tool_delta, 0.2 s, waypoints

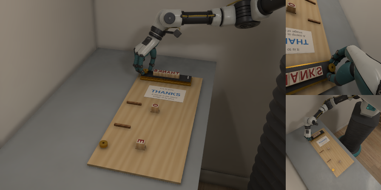R 20 610 1173, 0 100 1, -82 1 -58, 27, tips 15 25 124, 24 68 125, 7 68 126, -10 40 65, -22 40 59. Base. Camera 654, 1 53 85, 100 -1 0

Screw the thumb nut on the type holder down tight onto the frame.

R500502499498500477499t500500500i500499500m500500500r500500501l500500499 B500500500
